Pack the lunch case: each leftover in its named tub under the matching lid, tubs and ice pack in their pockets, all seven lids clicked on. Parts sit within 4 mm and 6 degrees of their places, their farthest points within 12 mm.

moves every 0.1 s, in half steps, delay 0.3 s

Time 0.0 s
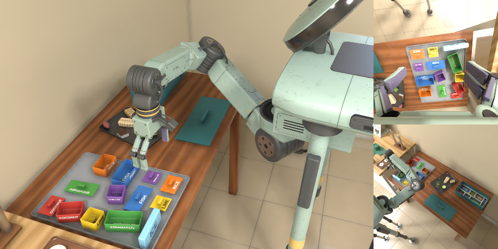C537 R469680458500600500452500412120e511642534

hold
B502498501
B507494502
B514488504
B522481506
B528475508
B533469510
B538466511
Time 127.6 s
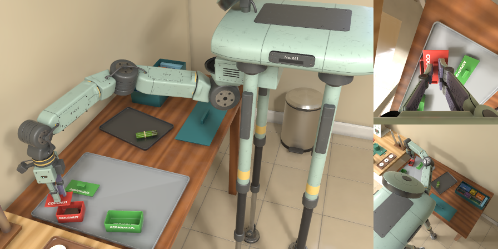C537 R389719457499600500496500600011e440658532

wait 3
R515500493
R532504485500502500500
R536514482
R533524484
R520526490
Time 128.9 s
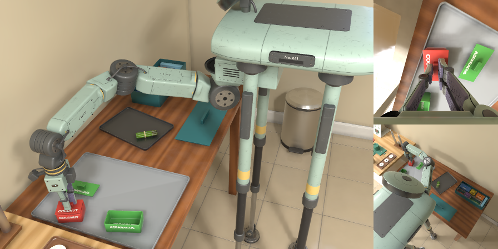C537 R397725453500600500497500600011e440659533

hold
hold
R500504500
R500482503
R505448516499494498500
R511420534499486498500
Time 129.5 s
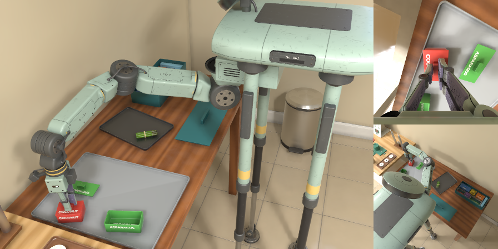C537 R397725453499600500497500600011e440659533

R521424562500482500500
R528444582502482499500e506476589
R532462597502482499500e507490603
R534472603500480497500e509508612
R536482604500480497500e515508607
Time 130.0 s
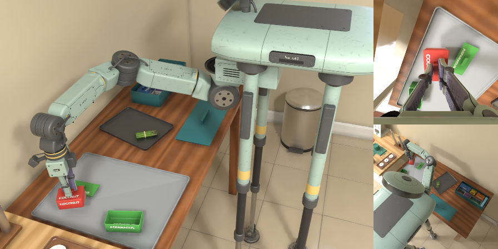C537 R400711462499600499487501599011e441651546

R536488604502480499500e523506604
R535492607502480499500e533500604
R536496604500480497500
R537500608500480497500
R537500608502480499500
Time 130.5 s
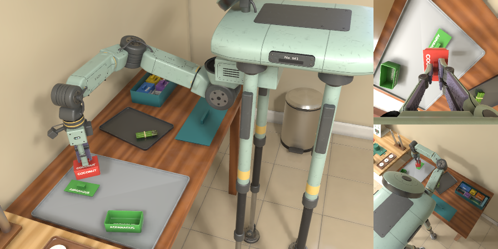C537 R409705489499600499470500595011e447652574

R536500604502482499500
R536500604502480499500
R537500608500480497500
R537500608500480497500e576510581
R537500606502480499500e581510574
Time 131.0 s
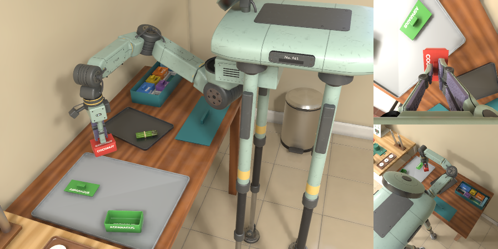C537 R419705516499600499454500589011e461653599

R537500606502480499500e583516570
R536500604502480499500
R535502607500480497500
R536500604500480497500
R536500604500482500500e602500540
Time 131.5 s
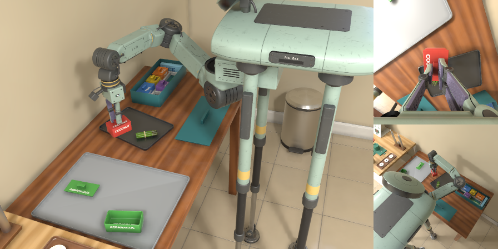C537 R428705544499600500438500579011e483657619

R535500607500482500500e608496535
R536500604502480499500e602498527
R536500604502480499500e594506520
R536500604502480499500e597490510
R535498607500480500500e593496506
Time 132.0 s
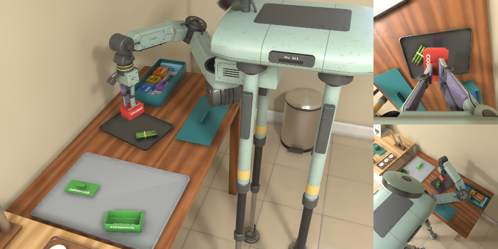C537 R438705572500600499425500567011e509661630

R535498607500480500500e588490499
R534500603502482499500e578490495
R534500603502482499500e568500495
R535500600502480499500e559514497
R534500598500480500500e555492490
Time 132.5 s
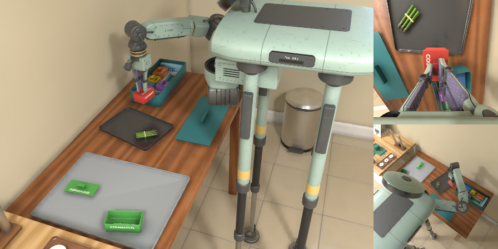C537 R447705600500600499415500552011e533659631

R526506576500486500500e541484488
R517510548503490500500
R506508521
R501502507
hold
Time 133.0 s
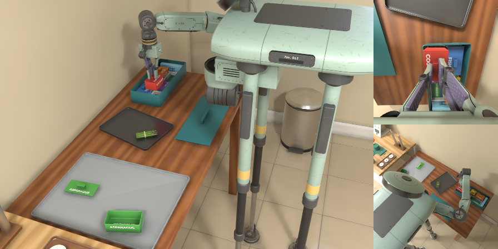C537 R456706623500600499408501539011e545659629

hold
hold
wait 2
R496506485
R493514475
R494538479
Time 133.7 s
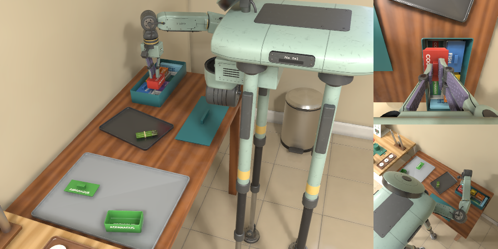C537 R456706625500600500407500537011e545659629

R497560492
R499570498
R500564500498500501500
R502548499
R500532500
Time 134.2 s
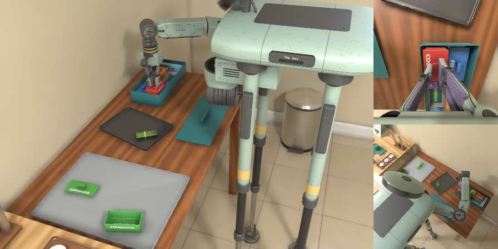C537 R455718621500600500407500537011e544664631

R500514500
hold
hold
R499502498500500497514
hold
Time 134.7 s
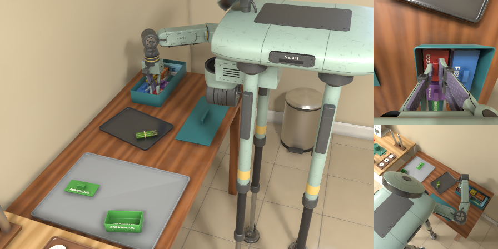C537 R455725621499600500407500537011e545668631

R500502500500500500500
hold
hold
hold
hold
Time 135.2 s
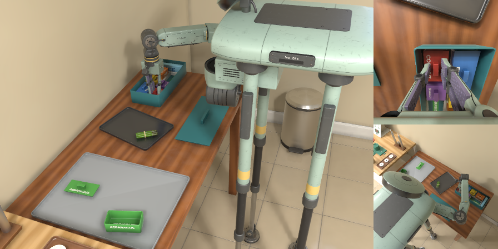C537 R455725621500600500407500537025e545668631

hold
R500482500
R499462498500502500519
R498454484500510500500
R496458462500518500500
R494476437500528500500
R492490415500534500500
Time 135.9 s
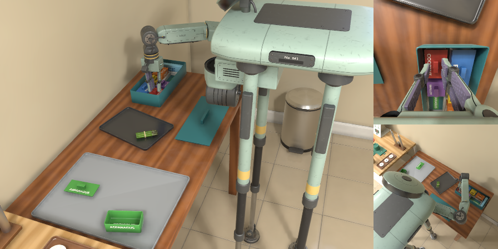C537 R455719620500600500408500540031e544665631

R492498405500538500500
R489500402500538500500
R490500406500538500500
R492500405499538498500
R491502401497540500500e440486498
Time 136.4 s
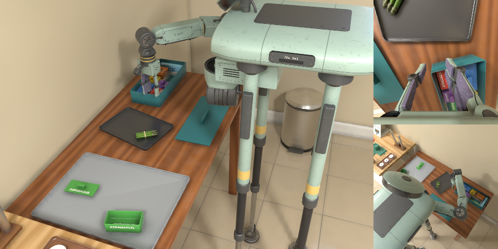C537 R452716599500600500424500565044e537657630

R489504402498540501500e433502502
R489508405498540501500e428500498
R490514406500538500500e418510498
R493526409500538500500e413510492
R493536419498538501500
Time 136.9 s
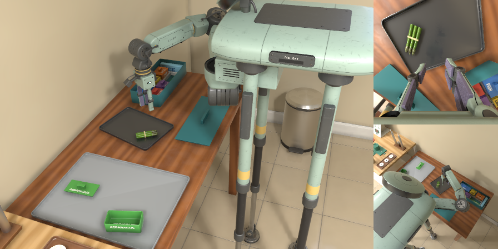C537 R450717573500600500451500587044e521652629

R494542444498532501500
R497540470498522501500
R500524490498512501500
R500508497
hold
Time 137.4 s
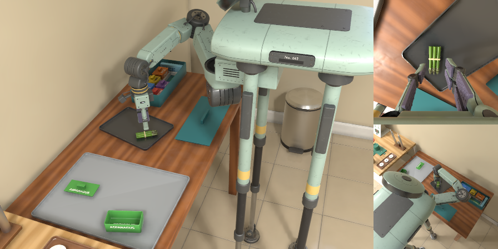C537 R448726556500600500479500598044e504653626

hold
hold
R500500500
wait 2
R498512501
R498524501500500497500
R498530501
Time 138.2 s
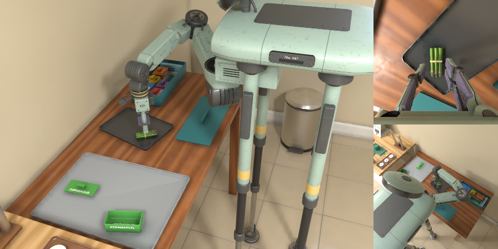C537 R448727555499600500481500598044e503653626

R500530500
R500526500
R500520500
R500510500
hold
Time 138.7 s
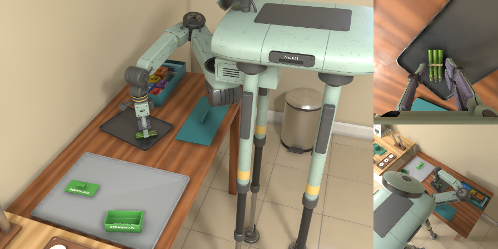C537 R448734556501600500481500598044e501656627

hold
R500498500500500500487
hold
hold
hold
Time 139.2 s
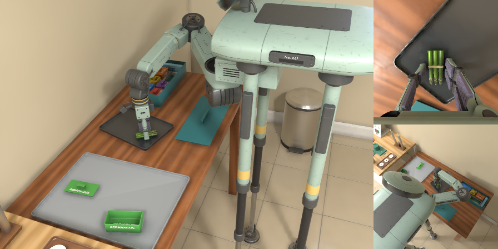C537 R448735556501600500481500598043e501656627

hold
hold
R500500500500500500497
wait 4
R500482497500502500500
R498460491
R496448465501504502500e478478484
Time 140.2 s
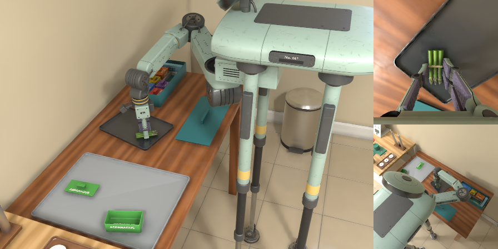C537 R448735556501600500481500598032e501656627

R492450435500506500500e440502478
R491460408500508500500e409500462
R489474395500508500500e394492446
R489486385500508500500e383508434
R489494385500508500500e387514426
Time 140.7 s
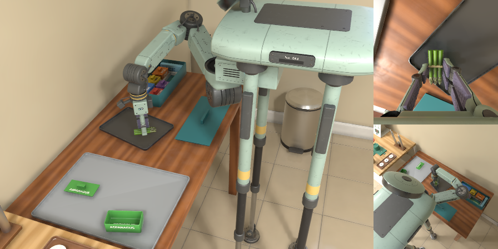C537 R447724546500600500484500599032e491654622

R489500385500508500500
R487500386498508501500
R487500383498508501500e415506404
R489500385498508501500e418526402
R489502385497508500500e430518397
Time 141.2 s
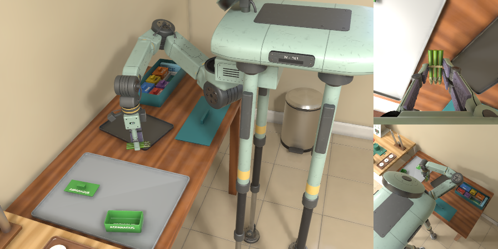C537 R444722516500600501492499600032e462652600

R488500387498508501500e445504393
R487498383498508501500e455496388
R487500383498508501500e464498386
R487500383498508501500
R488500387498508501500
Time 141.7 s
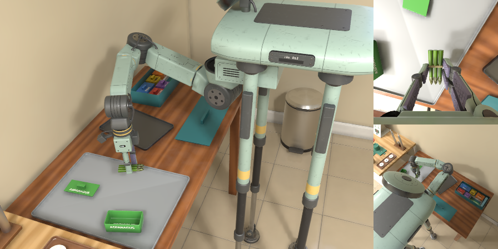C537 R441722486501600501499499600032e445655572

R488500387498508501500
R488498390498508501500
R489500415498506501500
R492500441
R495500474498502501500
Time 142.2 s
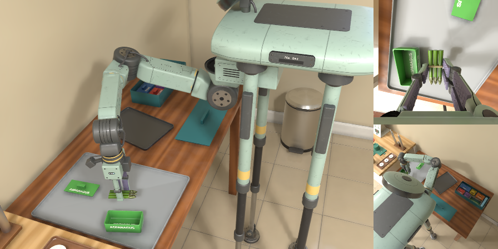C537 R438722455501600501507499600032e440656542

hold
hold
R498500501
R499500498
hold
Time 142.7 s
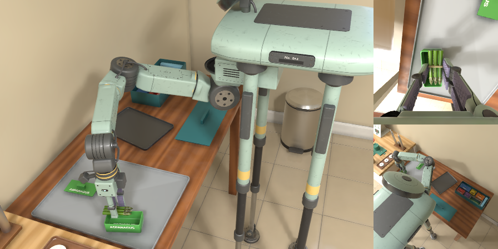C537 R437722444501600500509499600032e440657535

hold
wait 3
R511500494
R520504490500498500500
R520510487
R515516490500498500500
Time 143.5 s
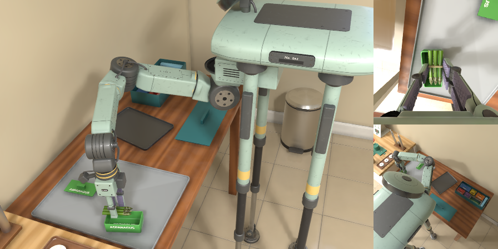C537 R437722444500600500509500600032e440657534

R508516494
R503516498
hold
R500504500500500500509
hold
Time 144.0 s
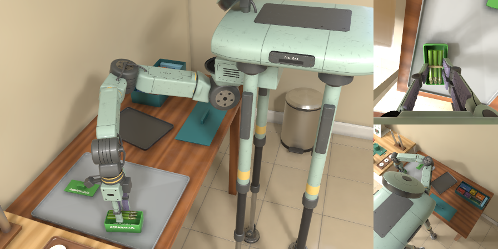C537 R441725442500600500508500600032e440658532

hold
hold
hold
hold
hold
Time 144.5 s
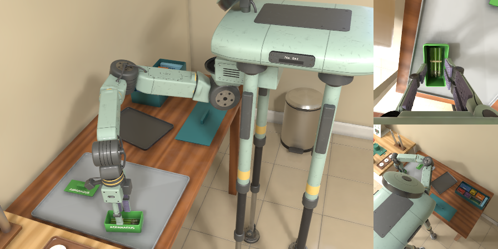C537 R441726442500600500508500600041e440658532

hold
R497486505500500500487
R489472511500502500500
R466472531500506500500
R444484552500508500500
R429494568500510500500
R424498572500510500500
R421500574500510500500
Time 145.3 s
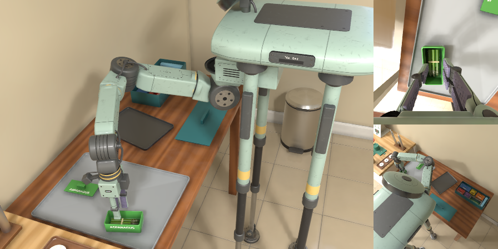C537 R436721446500600500511500599028e440656538

R424500575500510500500
R424500575500510500500
R419502576501510502500
R424508572501510502500
R428514567500510500500
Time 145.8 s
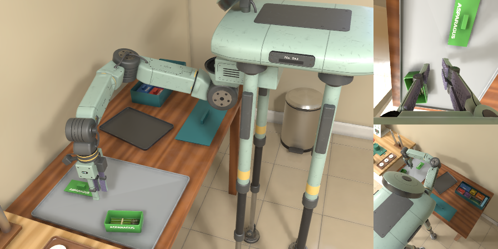C537 R416721466500600500520500598028e440657554

R450524547500508500500e498522524
R473528527e497524515
R490520510501502502500e498512507
hold
hold
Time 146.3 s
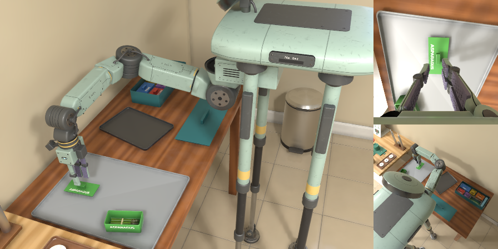C537 R399724482501600500527500596028e440661562

hold
hold
hold
hold
R502518499
R504534499
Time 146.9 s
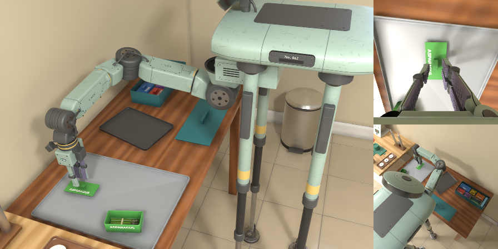C537 R398726482500600500528500596028e440661563

R503538500
R500526500
R500516500
hold
hold
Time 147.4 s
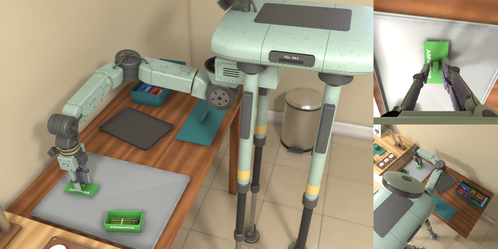C537 R399732482500600500528500596028e440664563

R500500500500500500490
R500500500500500500472
hold
hold
hold
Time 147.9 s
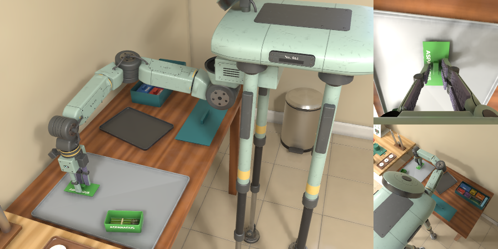C537 R399733482500600500528500596020e439665563

hold
hold
hold
R502480499
R506460495500498500500
R525446480500496500500
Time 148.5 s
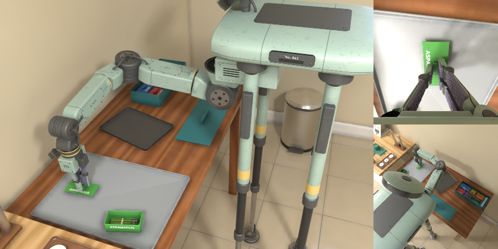C537 R399733482500600500528500596011e439665563

R549446462500492500500
R568458444502490499500
R579472436502490499500
R584486432499490498500
R585492433499490498500
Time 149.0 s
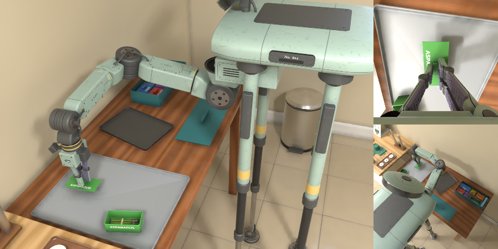C537 R406722477500600500524500597011e440658559

R587496432500490500500
R585500431500490500500
R585500431499490498500
R579500436499490498500
R563500451500492500500
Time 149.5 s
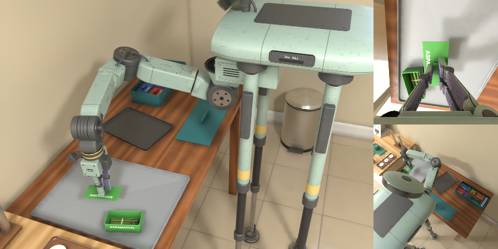C537 R428719459500600500515500599011e440655546

R543500467500496500500
R520500484499498498500
R506500495
hold
hold
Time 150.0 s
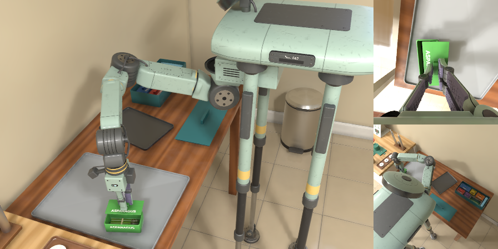C537 R445719445500600500508500600011e441654535

hold
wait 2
R487504487
R479512476
R484524480
R493530491500500503500
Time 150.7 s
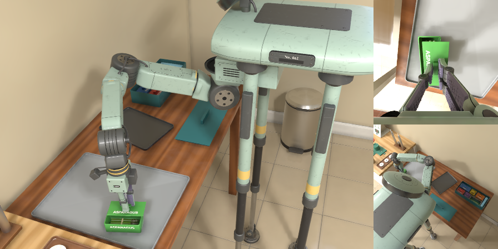C537 R444719444500600500508500600011e441654535

R499528498
R500524500
R500520500
R500526500
R498526501
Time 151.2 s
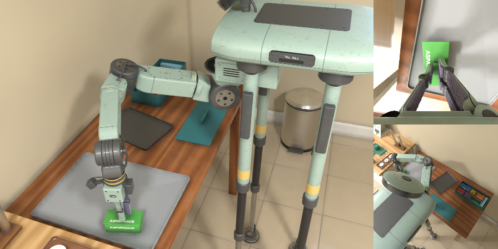C537 R442725441500600500508500600011e440657532

hold
hold
R498502501
R498480504
R499446518500494500500
R502418539500488500500e505470539
